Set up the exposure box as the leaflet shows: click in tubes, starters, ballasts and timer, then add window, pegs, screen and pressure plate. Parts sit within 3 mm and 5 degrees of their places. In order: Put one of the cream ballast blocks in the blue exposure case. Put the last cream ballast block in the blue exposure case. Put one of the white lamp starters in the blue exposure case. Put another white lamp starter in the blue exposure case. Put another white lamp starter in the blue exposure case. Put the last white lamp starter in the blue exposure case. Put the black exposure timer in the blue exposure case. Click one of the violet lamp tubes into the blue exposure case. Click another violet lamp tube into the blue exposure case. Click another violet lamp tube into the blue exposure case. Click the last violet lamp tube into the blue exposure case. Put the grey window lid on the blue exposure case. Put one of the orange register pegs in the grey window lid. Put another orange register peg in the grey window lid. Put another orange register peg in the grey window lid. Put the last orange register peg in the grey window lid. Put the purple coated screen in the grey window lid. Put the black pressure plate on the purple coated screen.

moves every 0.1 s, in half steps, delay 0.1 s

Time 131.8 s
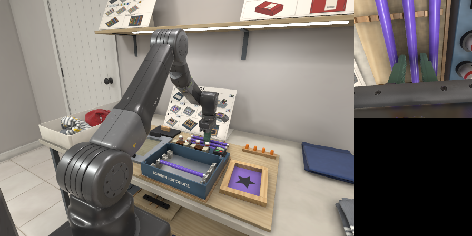C520 R539615469500600500451500413025e493497414

R499498498
R499498498500500500485
hold
hold
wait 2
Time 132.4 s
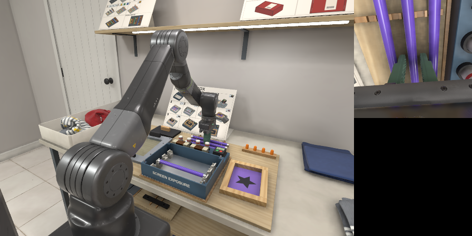C520 R539615469500600500451500413015e493497414

hold
hold
R499498498500500500494
hold
R499500498500500500504
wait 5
R500490500
R499478498
R496454493
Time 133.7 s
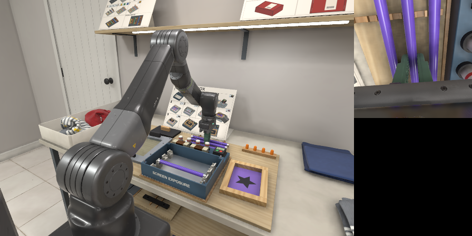C520 R539613469500600500451500413015e493496413

R492432486
R483418469
R472418449
R464422435
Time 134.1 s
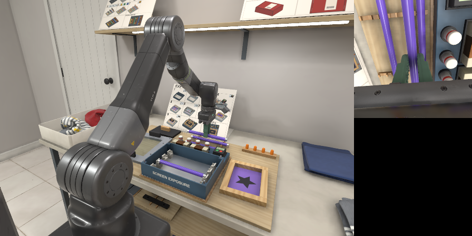C520 R535598462500600500451500413015e488484404

R459432427
R453448419
R450462414
R449480409
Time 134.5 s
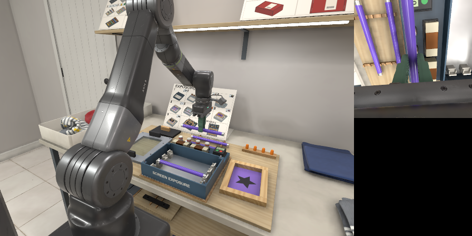C520 R525586446500600500451500413015e480471388

R449492409
R454498418
R463500434
R476506456
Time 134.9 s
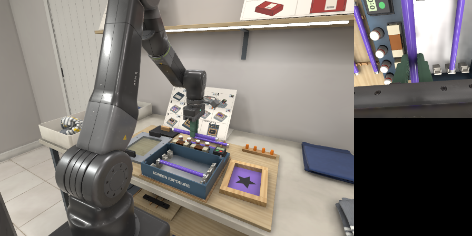C520 R516586428500600500451500413015e473464376

R487512477
R495518491
R499516498
R500510500
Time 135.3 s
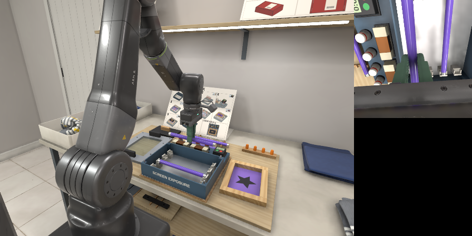C520 R514589426500600500451500413015e473464376

hold
hold
hold
R499510498
R499524498
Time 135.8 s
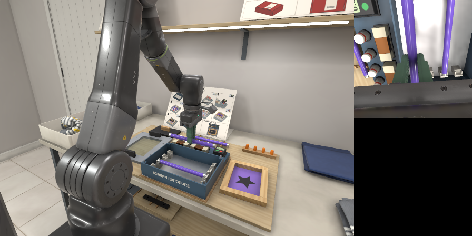C520 R514590426500600500451500413015e474464377

R499542498
R499556498
R499558498
R499550498502500499500
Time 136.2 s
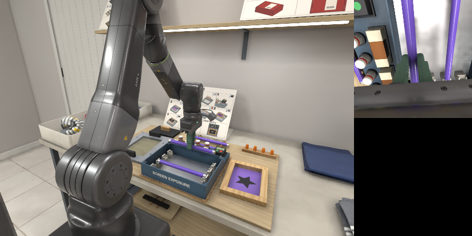C520 R514600426500600500451499413015e477468384

R499538498
R499526498
R499520498
R499518498
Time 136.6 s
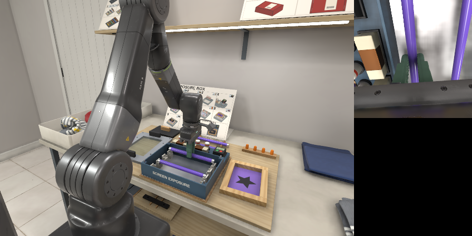C520 R514608426500600500451500413015e479472389

R499520498
R500522500
R499514498
R499512498
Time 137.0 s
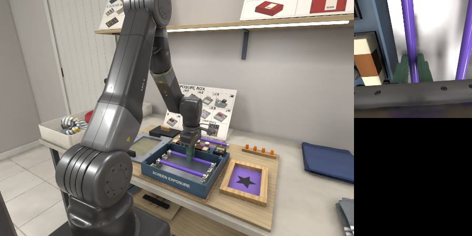C520 R514611426500600500451500413015e480473392

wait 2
R499508498
R499504498
R499500498
R501496497
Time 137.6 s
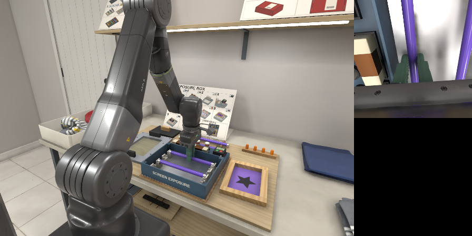C520 R514611426500600500451501413015e480473391

hold
hold
R501498497500500500510
hold
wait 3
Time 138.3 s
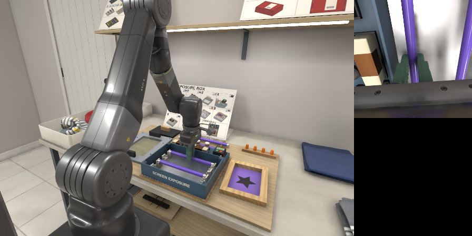C520 R514611426500600500451500413025e480473391

hold
hold
hold
R499490498
R500478500
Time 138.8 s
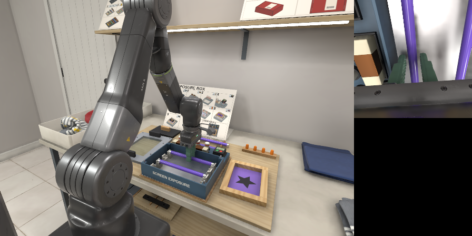C520 R515610426500600500451500413025e480473391

R503452505
R508430514
R519430535
R533444559
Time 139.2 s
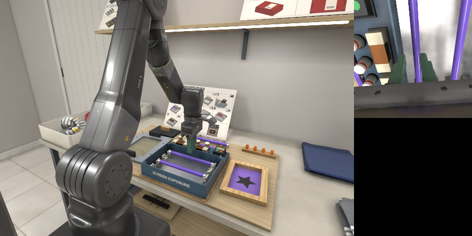C520 R517598430500600501451501413025e477468384

R545468580
R552486593
R553498596500502500500
R553500596
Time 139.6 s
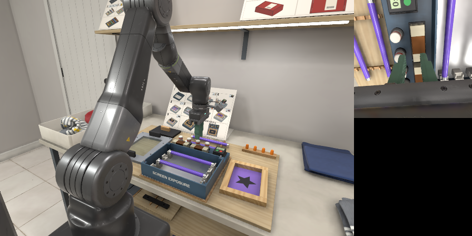C520 R527593449500600500450500413025e483475394

R553500596
R552498594
R547498584
R539500570
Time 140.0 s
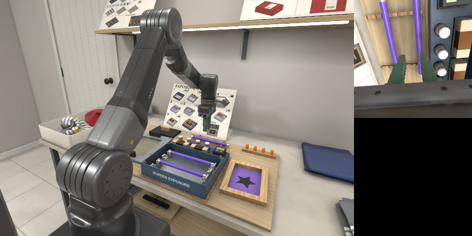C520 R539593469500600500450500413025e489487406

R525500545
R513498523
R504496507
R501498502
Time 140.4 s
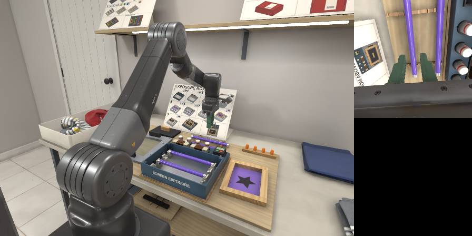C520 R542593476500600500450500413025e492492410

hold
hold
R499508498
R499522498
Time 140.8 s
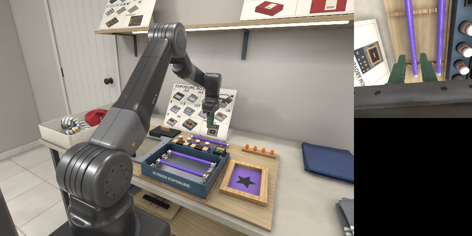C520 R543594476500600500450500413025e492493410

R500546500
R501566502
R502576499500498500500
R501572497
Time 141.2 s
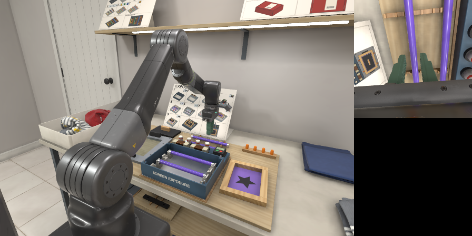C520 R543607476500600500451500413025e494499415

R499554498
R499532498
R499512498
hold
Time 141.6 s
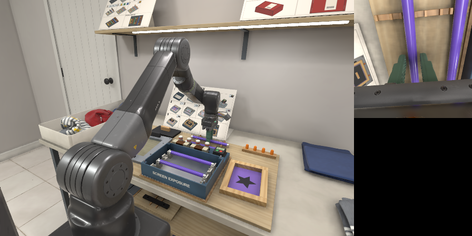C520 R543615476500600500451500413025e495503417

hold
R499498498500500500485
hold
hold
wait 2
